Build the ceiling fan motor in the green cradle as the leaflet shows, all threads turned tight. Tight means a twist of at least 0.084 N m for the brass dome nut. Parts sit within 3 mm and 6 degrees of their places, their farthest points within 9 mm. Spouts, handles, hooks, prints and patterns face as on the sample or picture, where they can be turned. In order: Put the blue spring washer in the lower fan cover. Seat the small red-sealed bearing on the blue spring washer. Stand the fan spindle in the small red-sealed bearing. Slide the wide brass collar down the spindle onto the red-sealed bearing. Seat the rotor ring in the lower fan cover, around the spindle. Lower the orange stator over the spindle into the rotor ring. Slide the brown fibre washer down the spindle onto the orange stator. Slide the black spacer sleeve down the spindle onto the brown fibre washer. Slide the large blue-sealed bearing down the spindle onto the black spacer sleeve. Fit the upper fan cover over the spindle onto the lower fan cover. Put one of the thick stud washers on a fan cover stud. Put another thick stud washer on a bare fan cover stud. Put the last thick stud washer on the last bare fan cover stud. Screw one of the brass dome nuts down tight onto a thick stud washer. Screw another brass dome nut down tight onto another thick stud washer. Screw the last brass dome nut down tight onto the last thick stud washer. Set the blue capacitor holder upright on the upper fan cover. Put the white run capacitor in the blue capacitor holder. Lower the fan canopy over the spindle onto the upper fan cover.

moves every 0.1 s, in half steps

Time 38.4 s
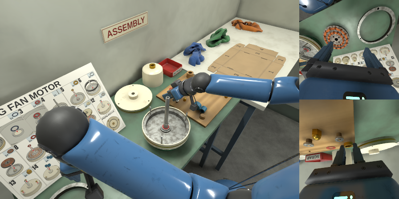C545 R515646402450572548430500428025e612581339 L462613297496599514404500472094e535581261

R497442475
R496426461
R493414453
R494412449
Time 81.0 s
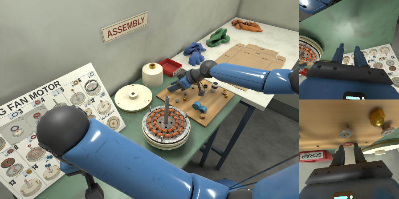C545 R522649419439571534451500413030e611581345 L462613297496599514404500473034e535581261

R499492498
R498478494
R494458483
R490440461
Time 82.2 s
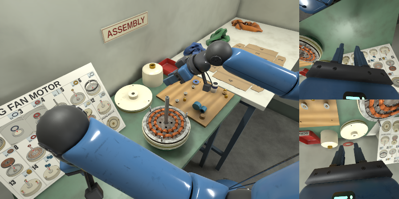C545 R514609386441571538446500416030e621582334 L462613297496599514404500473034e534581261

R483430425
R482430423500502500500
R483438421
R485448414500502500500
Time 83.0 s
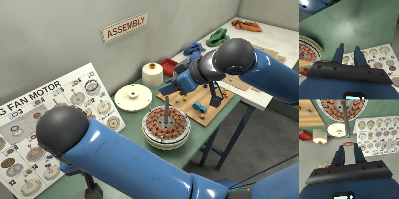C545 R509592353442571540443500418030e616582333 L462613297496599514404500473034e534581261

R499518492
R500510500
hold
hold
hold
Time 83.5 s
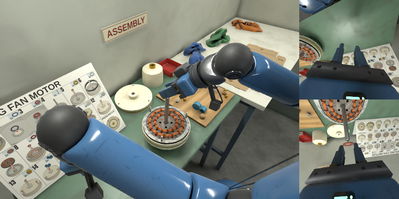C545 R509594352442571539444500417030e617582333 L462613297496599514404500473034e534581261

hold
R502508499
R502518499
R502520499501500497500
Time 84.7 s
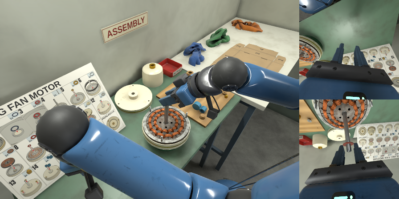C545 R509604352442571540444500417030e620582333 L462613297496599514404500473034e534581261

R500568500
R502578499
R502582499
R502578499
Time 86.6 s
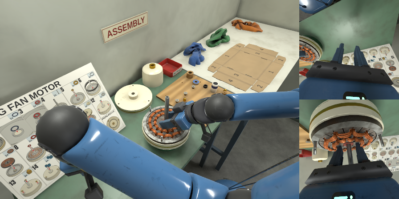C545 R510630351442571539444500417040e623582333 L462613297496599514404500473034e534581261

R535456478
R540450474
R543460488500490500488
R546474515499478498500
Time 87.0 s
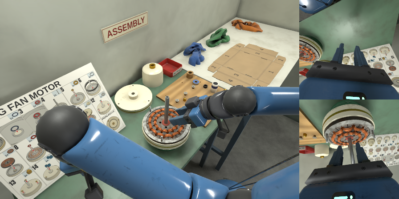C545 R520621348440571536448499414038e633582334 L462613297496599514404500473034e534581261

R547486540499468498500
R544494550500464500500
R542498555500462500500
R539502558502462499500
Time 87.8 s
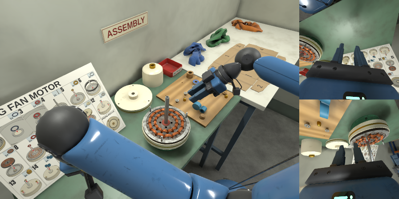C545 R537622374430572498501499400028e638580321 L462613297496599514404500473034e534581261

R528520590502462499500
R528522590502462499500
R531520587502462499500
R535520581502462499500
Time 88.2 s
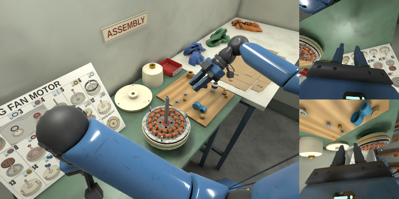C545 R543626394433572479530500405028e623582334 L462613297496599514404500473034e534581261

R539522575501462497500
R543524569501462497500
R547526563502462499500
R552528558502462499500
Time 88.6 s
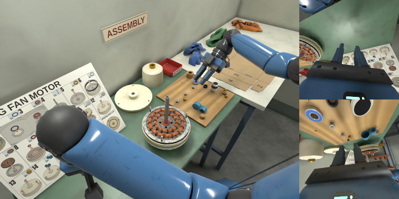C545 R553632409442572461556500417028e615579355 L462613297496599514404500473034e534581261

R556528552501462497500
R556530547499462498500
R551530539500468500500
R534530523502480499500
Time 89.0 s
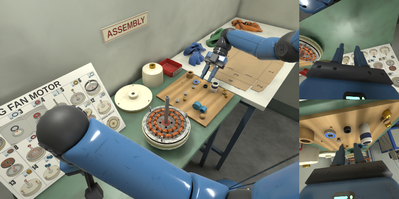C545 R564638418454571447576500434028e612571375 L462613297496599514404500473034e535581261

R516524509502490499500
R504512500
hold
hold
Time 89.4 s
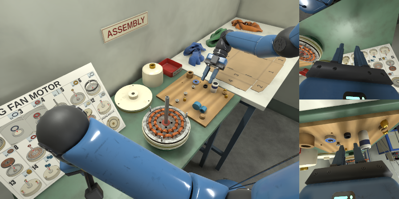C545 R566641419456572446577501437028e611569379 L462613297496599514404500473034e534581261

hold
hold
hold
R502518499499500498500
R503536501
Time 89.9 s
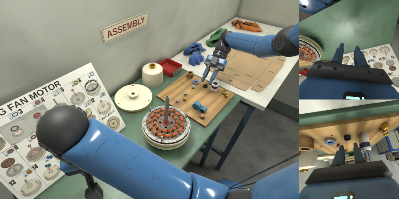C545 R566644419456572446577500437028e611568379 L462613297496599514404500473034e534581261

R501534502
R501526502
R500514500
R500504500500498500500
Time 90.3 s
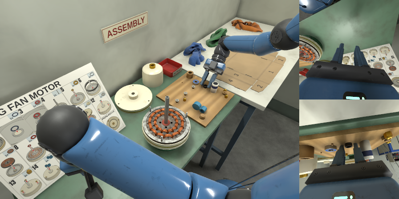C545 R566649419456572446577500437028e609565384 L462613297496599514404500473034e534581261

hold
R500498500
hold
R500500500500502500471
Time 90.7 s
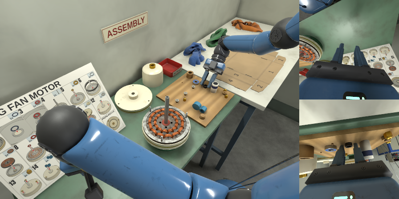C545 R566648419457572446578500437028e609565385 L462613297496599514404500473034e534581261

hold
R502498499500500500500
hold
hold
hold
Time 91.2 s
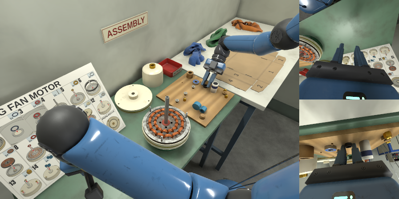C545 R566648419456572446578500437020e609565385 L462613297496599514404500473034e534581261

hold
hold
R496484500500502500500
R490468495500506500500
R475454486500516500500
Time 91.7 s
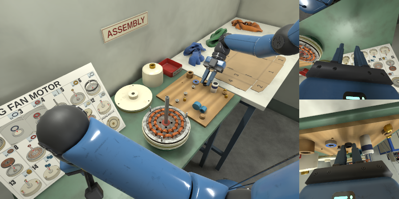C545 R565645419455572447576499435020e610568380 L462613297496599514404500473034e534581261

R462444478500524500500
R450438470500530500500
R446438465500534500500
R445440463500536500500
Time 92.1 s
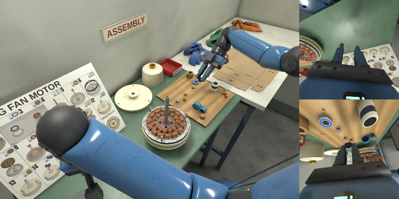C545 R554631412445573461558499418020e613577363 L462613297496599514404500473034e534581261

R447442460499536503500
R448444453499536503500
R448446447499536503500
R450448440499536503500
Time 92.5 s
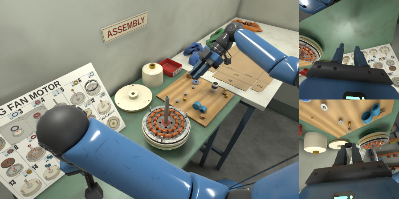C545 R542618401435573477533500406020e617581346 L462613297496599514404500473034e534581261

R452450435500536500500
R453450432500536500500
R453448432499536503500
R455446431499534503500
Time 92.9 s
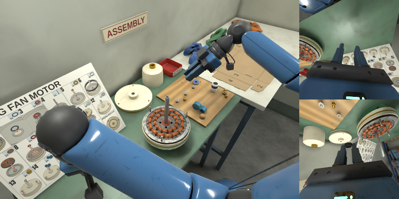C545 R533609388432573493509500400020e624582333 L462613297496599514404500473034e534581261

R454444434499534503500
R454446436499534503500
R454448436499534503500
R455456438498536501500
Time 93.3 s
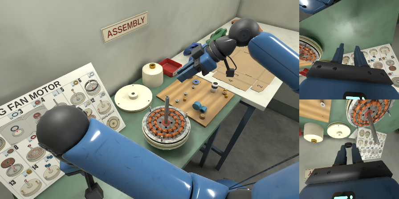C545 R522595372432572514480500402020e628582330 L462613297496599514404500473034e534581261

R455466438500536500500
R457478437500536500500
R460484438498536501500
R463494441498532501500
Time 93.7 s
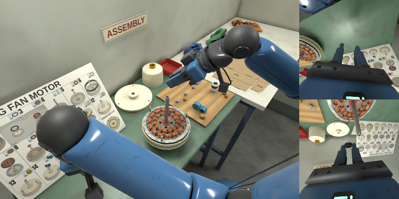C545 R512591358438572532454500411020e622582333 L462613297496599514404500473034e534581261

R469502447500528500500
R481512467500518500500
R492518486500508500500
R499514498
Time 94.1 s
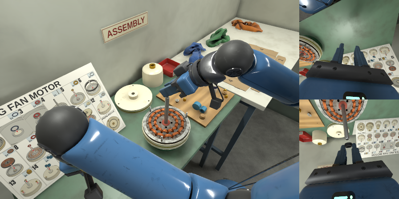C545 R509594352442572539444500417020e616582333 L462613297496599514404500473034e534581261

hold
hold
hold
hold
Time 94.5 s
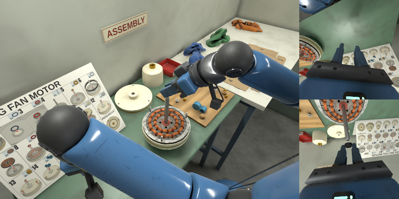C545 R509594352442572539444500417020e616582333 L462613297496599514404500473034e534581261

R500510500
R500520500498502501500
R501520502
R502516499
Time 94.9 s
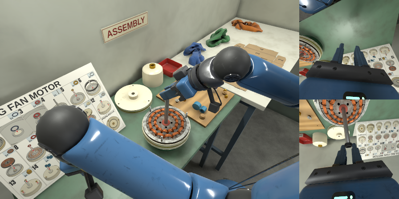C545 R509597352442572539443499418020e617582333 L462613297496599514404500473034e534581261

R502508499
hold
hold
R499518498
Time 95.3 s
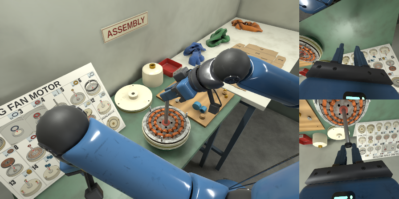C545 R509598352442572539443499418020e618582333 L462613297496599514404500473034e534581261

R499538498502498499500
R502554499
R502566499
R500580500
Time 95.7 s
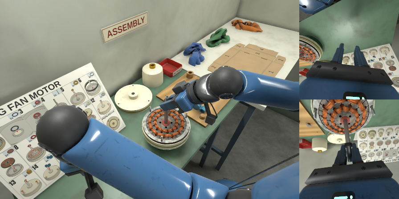C545 R509612352442572539444500417020e621582333 L462613297496599514404500473034e534581261

R500588500
R500580500
R502564499
R502544499
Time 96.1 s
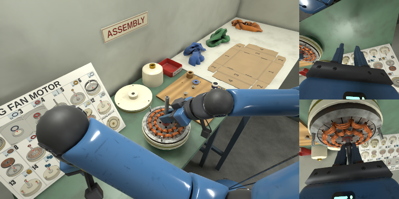C545 R509627352442572539444500417020e622582333 L462613297496599514404500473034e534581261

R502526499
R500510500
R500502500
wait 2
R500500500500500500510
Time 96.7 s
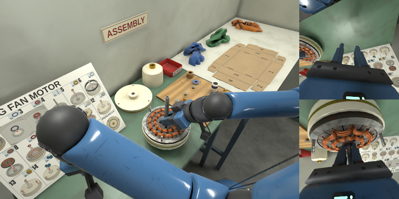C545 R509631352442572539444500417020e622582333 L462613297496599514404500473034e534581261

R500500500500500500509
hold
hold
hold
hold
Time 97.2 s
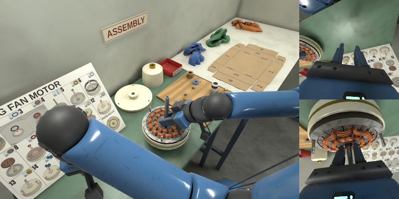C545 R509631352442572539444500417029e622582333 L462613297496599514404500473034e534581261

R509490495
R522474485
R534464477
R540458474
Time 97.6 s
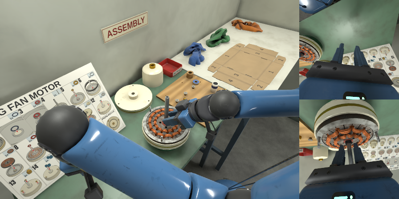C545 R513626349442572539444500417029e627582333 L462613297496599514404500473034e534581261

R545462489500496500518
R549472516500486500500
R551484545500478500500
R558492568500474500500
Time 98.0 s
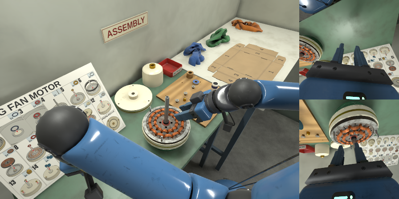C545 R524620352439572533453500412041e639581333 L462613297496599514404500473034e534581261

R556498579500470500500
R549502580500470500500
R542508583502472499500
R535514587502472499500
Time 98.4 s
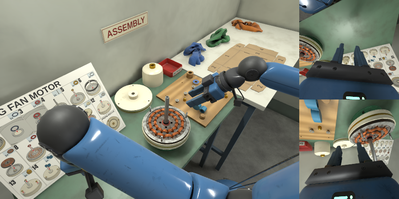C545 R535620370433572518473499404047e645579322 L462613297496599514404500473034e534581261

R530520591502474499500
R526524593503474501500
R526526593501474502500
R528526592500472500500
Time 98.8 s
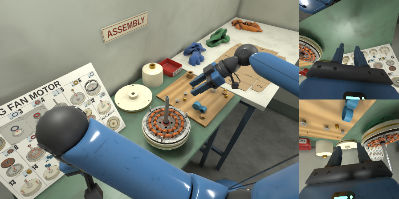C545 R541625390430571504493499400047e630581324 L462613297496599514404500473034e534581261

R530528591501472497500
R532528591502472499500
R531528589502472499500
R529530589501472497500
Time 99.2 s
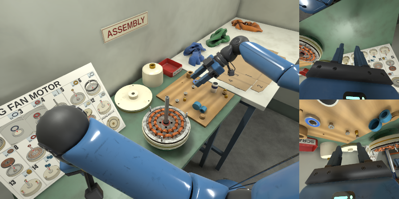C545 R548631410431571489515500401047e619582343 L462613297496599514404500473034e534581261

R526532586501472497500
R526532580501474497500
R521530561499480498500
R512526532500490500500
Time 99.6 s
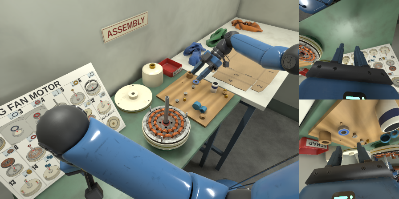C545 R553638427434572476534500406047e613575367 L462613297496599514404500473034e535581261

R504518511502496499500
R502508499
hold
hold
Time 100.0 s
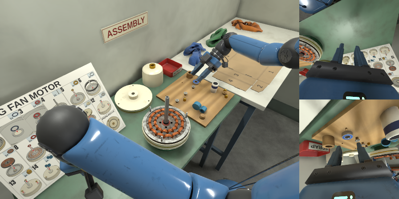C545 R554641428435572475536500407047e613574370 L462613297496599514404500473034e535581261

hold
hold
R501520502
R502536499
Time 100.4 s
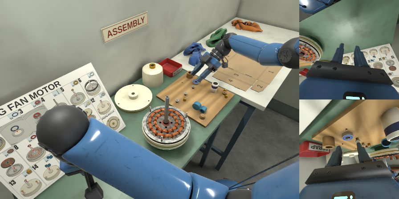C545 R554643429435572475535500406047e613573371 L462613297496599514404500473034e534581261

R501534497
R500526500499500498500
R500514500
hold
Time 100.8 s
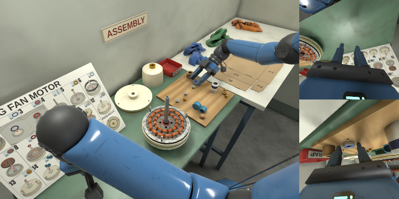C545 R554648429435572475536500407047e612572374 L462613297496599514404500473034e534581261

hold
hold
R500500500500500500460
R500500500500500500460
R500500500500500500460
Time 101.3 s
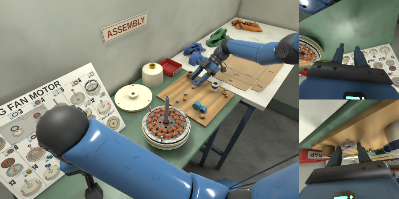C545 R554649428435572475536500407044e612572374 L462613297496599514404500473034e534581261

hold
R500500500500500500462
hold
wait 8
R499484496500502500500
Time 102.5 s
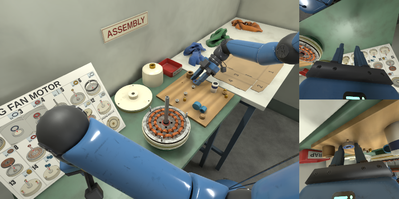C545 R554649428435572475536500407033e612572374 L462613297496599514404500473034e534581261

R495466491500504500500
R485450476501510502500
R474438459501516502500
R466430444500522500500
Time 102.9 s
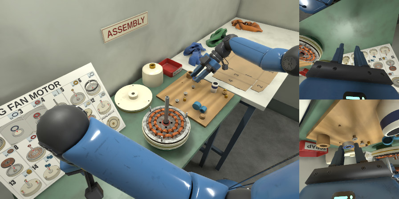C545 R551639424434572481528500404033e614577361 L462613297496599514404500473034e534581261

R462428439498524501500
R459430436499526503500
R456434435499526503500
R458438433499526503500
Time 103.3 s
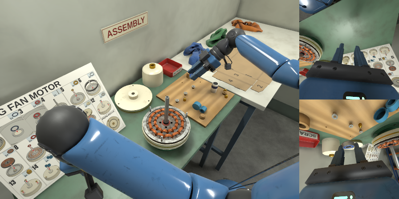C545 R542623410431573494509500400033e619582342 L462613297496599514404500473034e534581261

R459442430499526503500
R458444428501524502500
R457444426500524500500
R458444428498524501500
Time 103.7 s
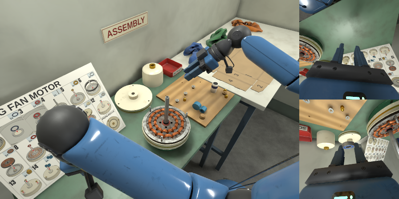C545 R533611394431572507489500401033e625582331 L462613297496599514404500473034e534581261

R459442432499526503500
R459442432499526503500
R461444429500524500500
R457450426500526500500
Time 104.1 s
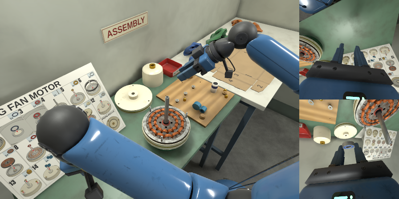C545 R524598378434572521470500404033e629582330 L462613297496599514404500473034e534581261

R454458423498526501500
R453468420498526501500 L500500500
R453480420498526501500
R458492428498522501500
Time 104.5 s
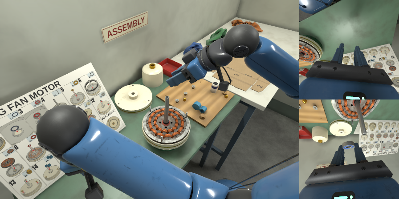C545 R514591361439572533452500413033e621582333 L462613297496599514404500473034e535581261

R467502440500518500500
R481514462500510500500
R492520486
R499514498
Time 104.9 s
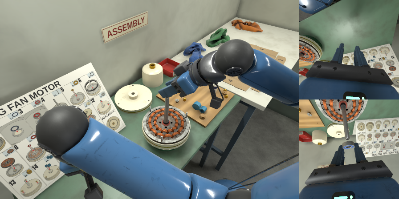C545 R508594352442572539444500417033e616582333 L462613297496599514404500473034e535581261

hold
hold
hold
R500500500499502498500
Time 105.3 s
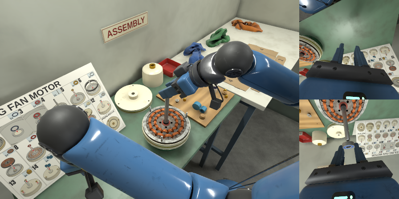C545 R509594352442572538444500417033e617582333 L462613297496599514404500473034e535581261

hold
R500498500500500500500
hold
R500502500
